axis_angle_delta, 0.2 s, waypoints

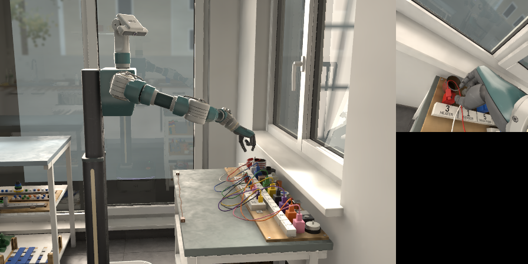R 685 34 923, 17 5 -98, 97 -21 16, 11, tips 15 28 125, 16 65 126, 6 44 74, -10 40 66, -22 39 59. Base. Camera 183 -1980 1434, 11 97 -20, 99 -12 1

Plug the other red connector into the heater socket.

position: 0.2 0.3 -0.3; rotation: 0.29 -0.53 -0.80 9.4; gripper: 1.1; thumb: 0.0 0.0 0.0; index: 0.0 0.0 0.0; middle: 0.0 0.0 0.0; ring: 0.0 0.0 0.0; little: 0.0 0.0 -0.1
base: 0.0 0.0 0.0
